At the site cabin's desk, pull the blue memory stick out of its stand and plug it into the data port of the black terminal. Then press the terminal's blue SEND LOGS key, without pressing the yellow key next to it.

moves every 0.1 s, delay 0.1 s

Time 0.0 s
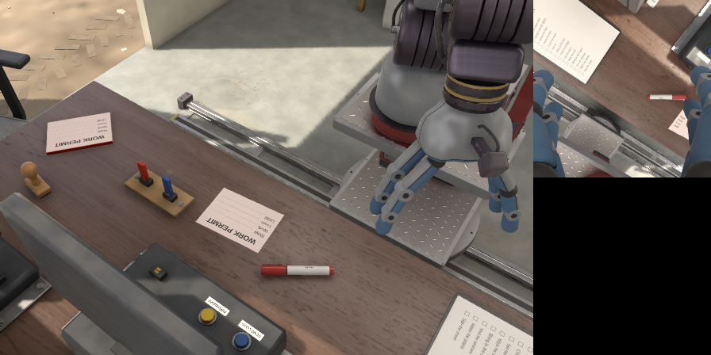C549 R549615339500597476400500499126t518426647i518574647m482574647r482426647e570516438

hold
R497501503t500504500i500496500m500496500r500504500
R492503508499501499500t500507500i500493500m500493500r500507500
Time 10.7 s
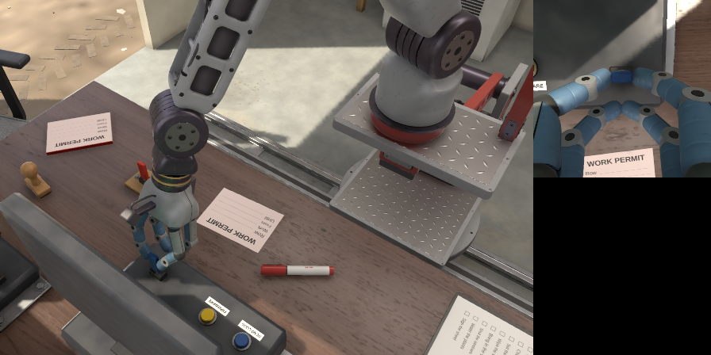C549 R452672362479595476420498559017t519484644i518517645m482507646r482492645e516540409

R500497500t500485502i500512501m500515501r500485501
R501493502t499488502i500509501m500517501r500484501
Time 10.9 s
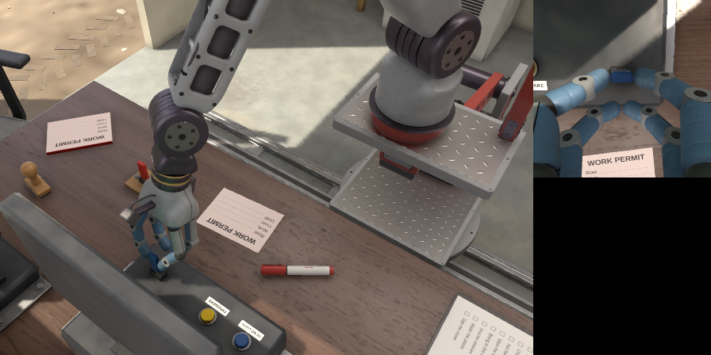C549 R452671362479595476420498559025t519479644i518520645m482510645r482488645e516540409

R503488503t499495502i500504501m500513501
R504480505
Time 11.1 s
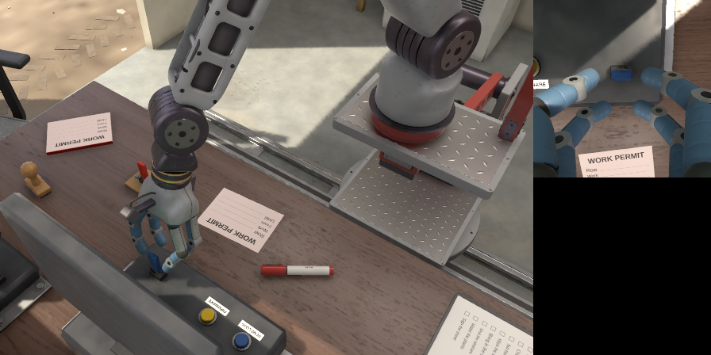C549 R452670362479595476420498559040t519471646i518527646m482521646r482478646e516539410

R506475505m500498500r500502500
R513473499t500503500i500496500m500495500
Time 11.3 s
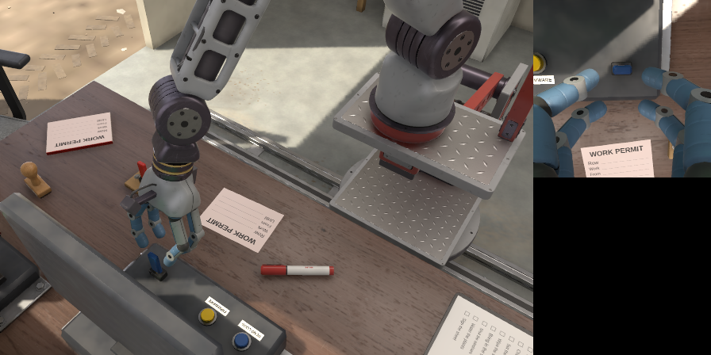C549 R453665363479595476420498559040t518471647i518527647m482525647r482475646e519537411

R520476488t500506500i500495500r500504501
R526488475499500500500i500495500m500495500r500504501
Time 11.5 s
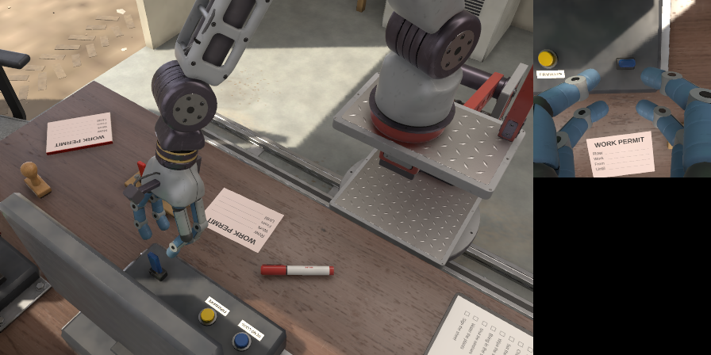C549 R456660362479595476420498559037t518473647i518525647m482521647r482478646e523534414

R528500465t500506500i500495500m500495500r500504500
R530507460498500500500t500506500i500495500m500495500r500506500
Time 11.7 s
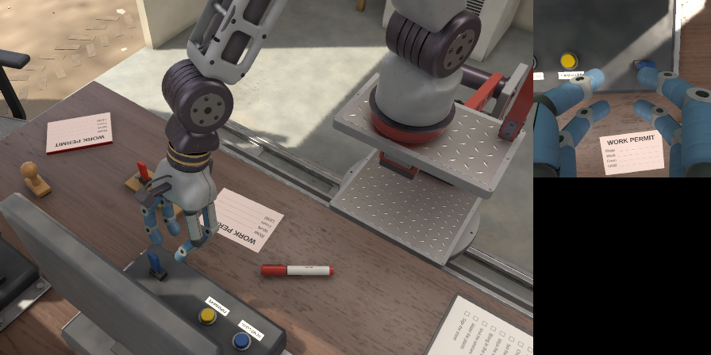C549 R462658357479595475420498559029t518477647i518522647m482519647r482480647e527532413

R531507459498499501500t500506500i500495500m500495500r500506500
R531508460t500506500i500495500m500495500r500505500
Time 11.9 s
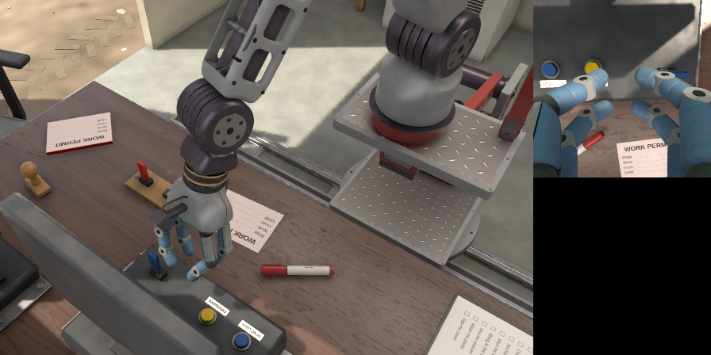C549 R468659348479594474420498559023t518481647i518519647m482516647r482483647e529532409

R530510461498499500500t500506500i500495500m500495500r500506500
R526514465498500500500t500506500i500495500m500495500r500506500
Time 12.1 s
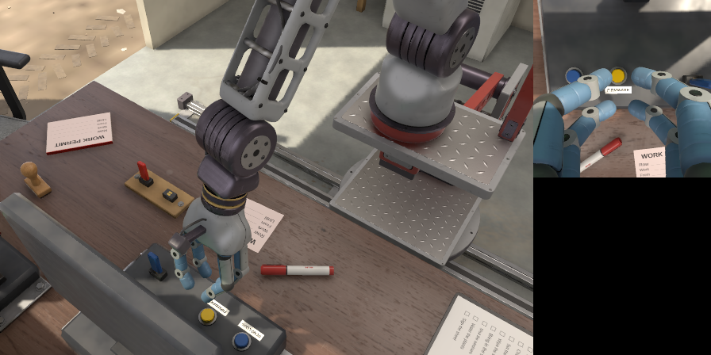C549 R474661340478594473419498559016t518484647i518516647m482513647r482486647e532533404

R522517471498500500500t500506500i500495500m500495500r500506500
R517518478498500501500t500506500i500495500m500495500r500506500
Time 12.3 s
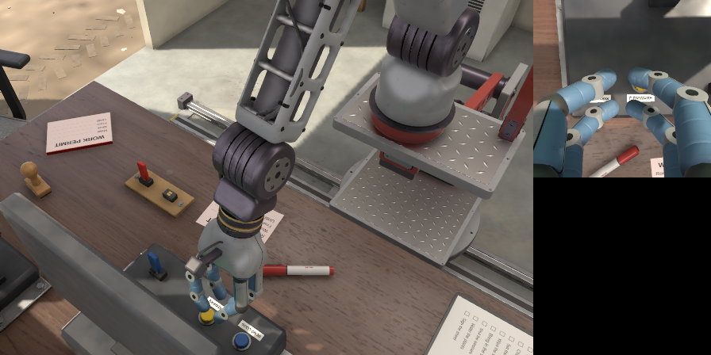C549 R480664333478594472419499559009t518488647i518513647m482510647r482489647e533535400

R513516484t500506500i500495500m500495500r500506500
R508513489498499500500t500505500i500495500m500496500
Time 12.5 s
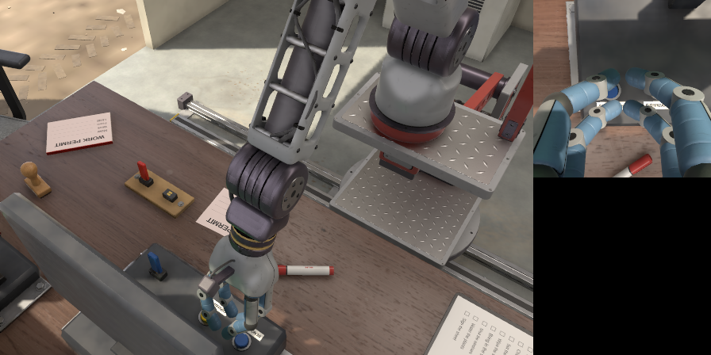C549 R483668328477593471419499559003t518492647i518511647m482508647r482493647e533537395

R505509493i500494500
R502505498t500506498i500492497m500491496r500510496
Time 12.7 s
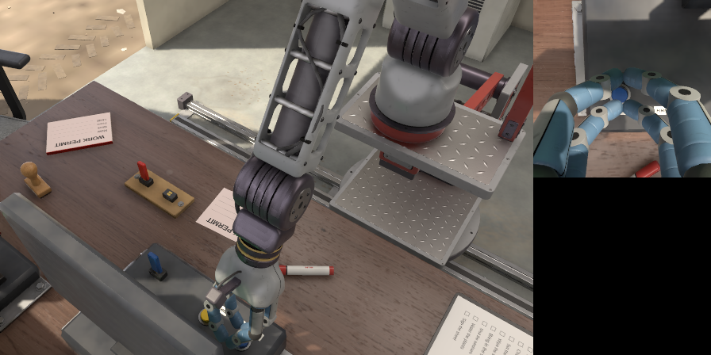C549 R484670326478593470419500558000t518494647i518508647m482507648r482493648e533539393

Rt500514493i500480490m500479489r500521489
Rt500509496i500489494m500487494r500513494
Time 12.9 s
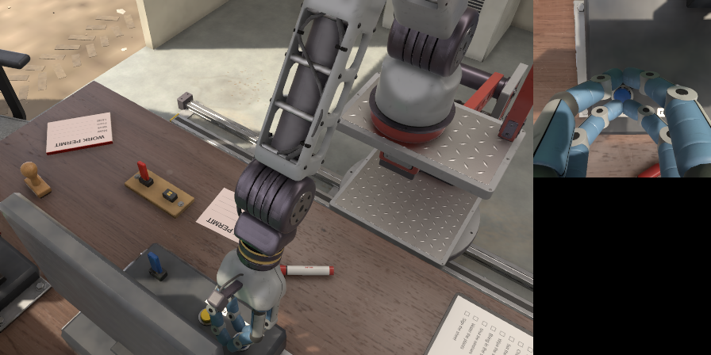C549 R485671326478593469419500558000t518495647i518507647m482506647r482494648e533539392

Rt500504498i500495497m500493497r500506497
Rt500502499i500497499m500496498r500504498
Rm500495498
Rt500502498i500496498r500505497
hold
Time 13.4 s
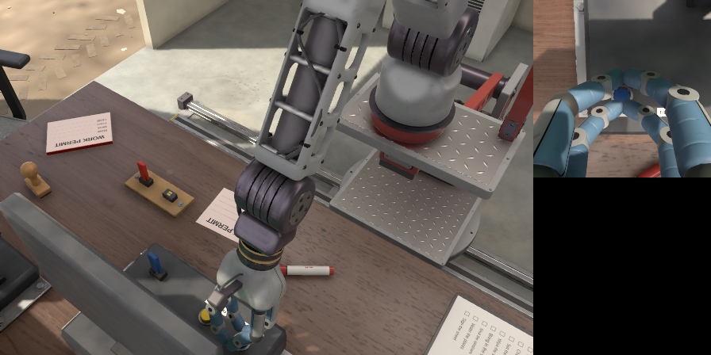C549 R485671326478593469419500558000t518495647i518508647m482506647r482494647e533539392

Rt500503498i500495497m500494497r500506497
R499502499i500495498
R498506497500501500500
R497510496
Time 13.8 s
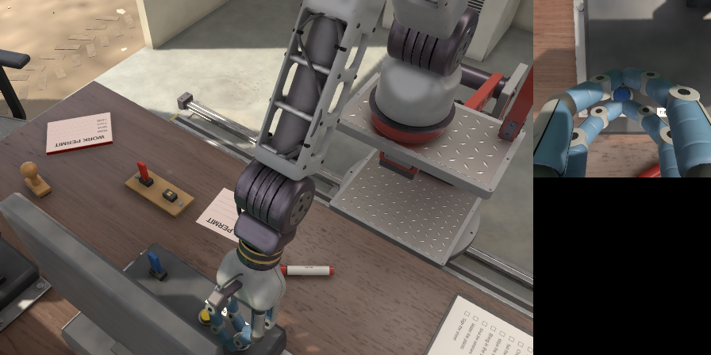C549 R485671326478593469419500558000t518495646i518507646m482506647r482494647e533539392

R498510497r500505497
R499508498i500496498
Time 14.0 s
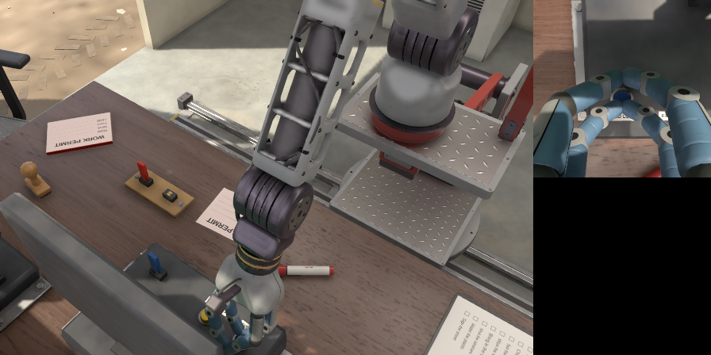C549 R484673325478593470419500559000t518495646i518507646m482506647r482494647e532541390

R500507499m500495497
R500507500
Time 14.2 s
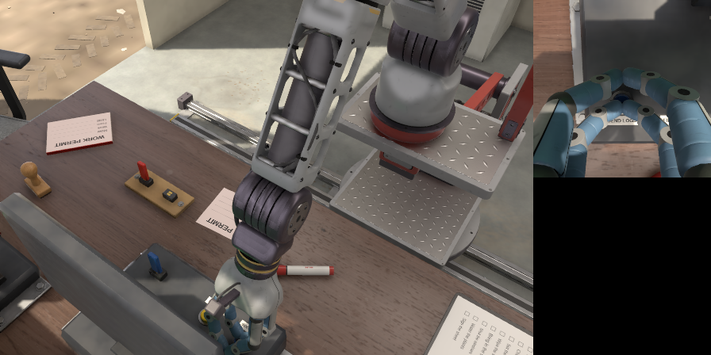C549 R484675325478593469419500559000t518495646i518507646m482506647r482494647e531542389

R500506500m500496498
R500505501
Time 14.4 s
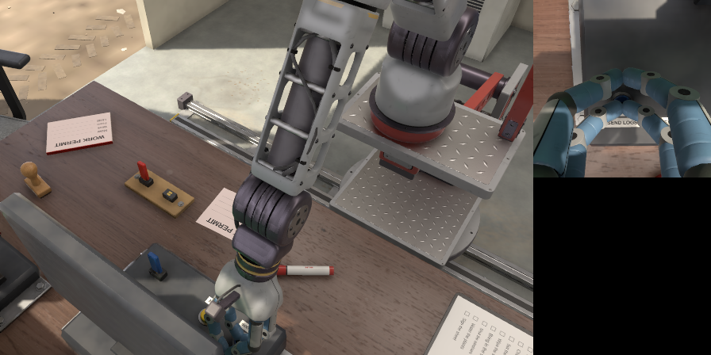C549 R484676325478593469419500559000t518495646i518507646m482506646r482494646e531543389

R500505501r500504499
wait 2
R501498502501500500500
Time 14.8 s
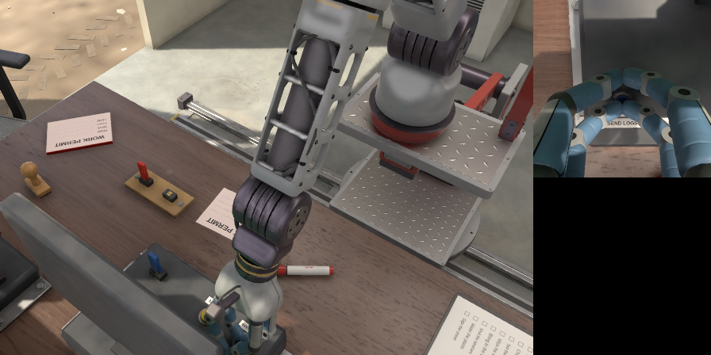C549 R484676324478593469419500559000t518495646i518507646m482506646r482494646e531543389

R502490503t500502499i500497499m500497499r500503499
R504478505t500485505i500513505m500514505r500486505
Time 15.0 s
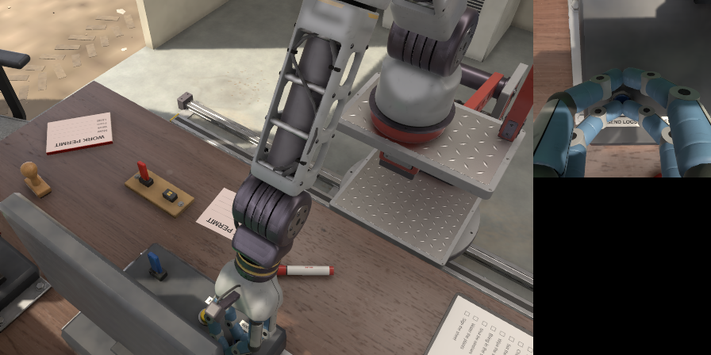C549 R484675325478593470419500559000t518495646i518507646m482506646r482494646e531542389

R506468508500500500500t500454507i500545507m500547507r500454507
R511460516501500499500t500437501i500564501m500566501r500434501
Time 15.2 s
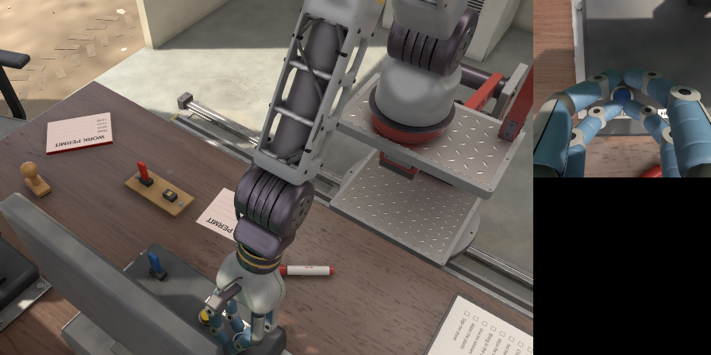C549 R485670326478593470419500559011t518486649i518514649m482513649r482487649e533540391

R517459525t500450495i500553495m500555495r500445495
R524462533t500472492r500470492
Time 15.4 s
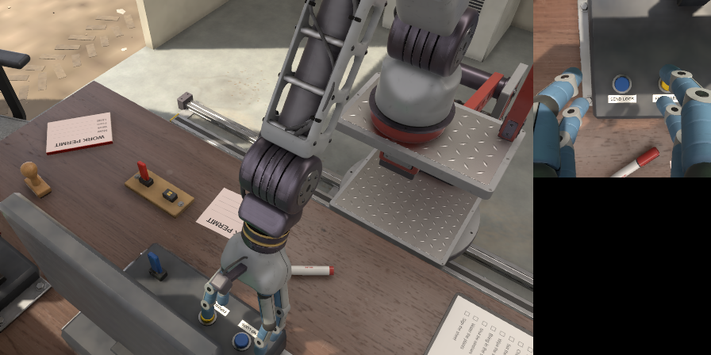C549 R487662330479593471419500559099t518442652i518557653m482557653r482442653e537535397

R527469536501500499500t500490496m500510495
R524476533m500502498r500497498
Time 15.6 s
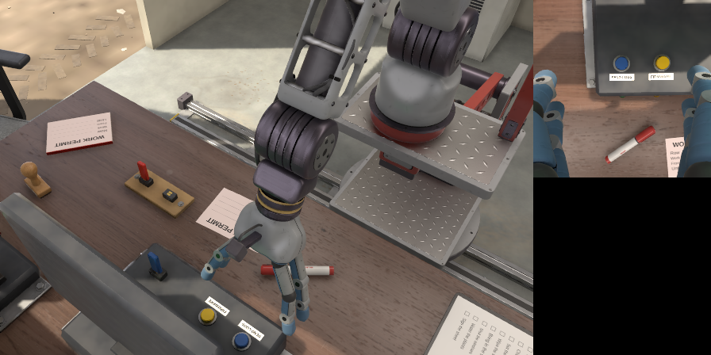C549 R493654337479593471419500559126t518427647i518573648m482574648r482426648e543529405

R520481528i500501499r500500499
R515486520501500499500
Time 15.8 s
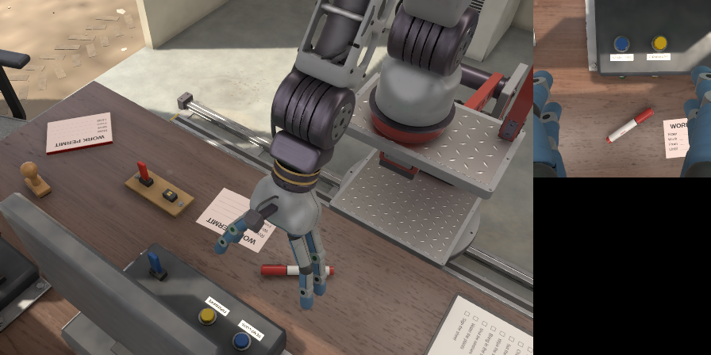C549 R498650344479594471419500559126t518425646i518575647m482574647r482425647e548524413

R510490514
R505496507
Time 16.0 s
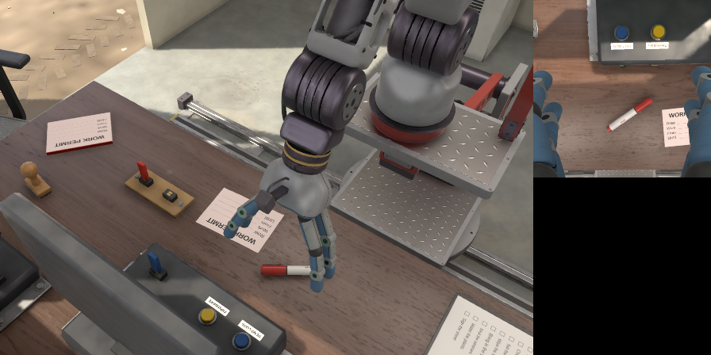C549 R501647348480594472419500559126t518425646i518574647m482575646r482426646e552522418

Rt500501500i500499500m500499500
hold
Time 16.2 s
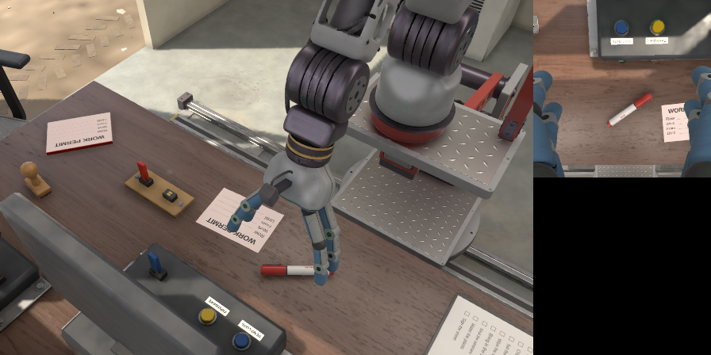C549 R502646349480594472419500559126t518425646i518575647m482575646r482426646e553521420

hold
hold
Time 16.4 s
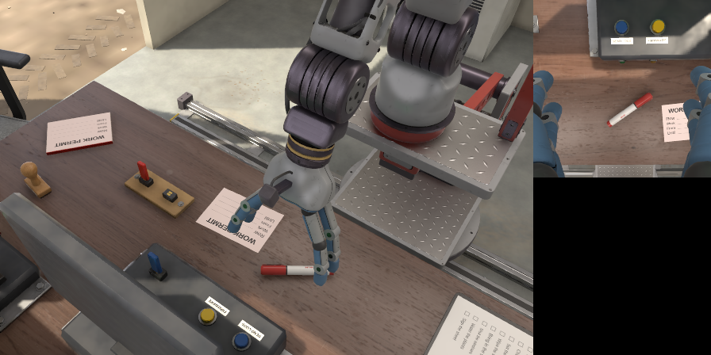C549 R502646349480594472419500559126t518426646i518573647m482574646r482426646e553521420

hold
hold
